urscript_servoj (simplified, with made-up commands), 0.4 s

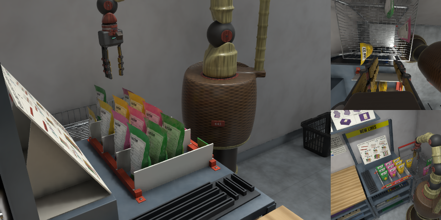R joints 65 1 31 98 1 50 69, 247 -451 216, 1 1 -100, -72 70 0, 46. Torso joints 259. Base. Camera 1493 -22 600, -90 -15 -40, -15 99 -3
servoj([1.1327, 0.0206, 0.5374, 1.7185, 0.0199, 0.8719, 1.1990])
rq_move(165)
set_torso([0.259])
set_base([0.000, 0.000, 0.0000])

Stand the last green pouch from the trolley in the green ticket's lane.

servoj([1.3460, 0.1505, 0.5550, 1.6238, 0.0007, 0.8181, 0.9732])
set_base([0.000, 0.000, -0.0001])
